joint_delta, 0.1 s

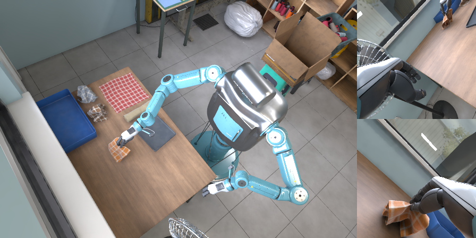R joints 52 40 -51 83 0 -35 61, 706 -285 100, 55 0 -83, 83 0 55, 0, tips 13 38 125, 21 49 125, 5 51 125. L joints 50 68 -57 132 35 -56 49, 472 230 118, 16 -5 -99, -93 34 -17, 30, tips 15 -24 124, 22 -69 125, 4 -70 125. Torso joints 256. Base. Camera 948 261 1505, -39 -31 -87, -78 61 13

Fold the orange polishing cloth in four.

R461508519528458501527500t505531487i498482492m500492496 L500500500500500499500501t500500500i500500500m500500500 B500500500
